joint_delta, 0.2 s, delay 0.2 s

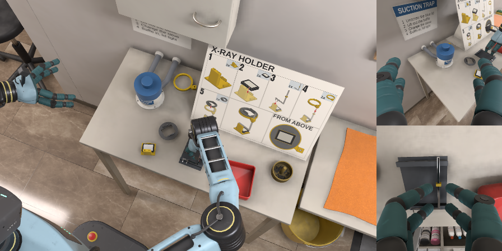R joints 98 40 -117 83 -81 69 -55, 535 -230 36, 0 0 -100, 9 -100 0, 18, tips 19 -17 131, 19 17 131, -19 17 131, -19 -17 131. L joints 45 99 -46 140 -108 21 -67, 472 207 255, 74 -52 -43, -58 -82 0, 112, tips 19 66 131, 19 -66 131, -19 -66 131, -19 66 131. Torso joints 723. Base. Camera 154 -375 1252, 34 18 -92, 46 -89 0

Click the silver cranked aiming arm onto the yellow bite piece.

R491493493491498487499501t500499500i500501500m500499500r500500500 L500499500500500500500500
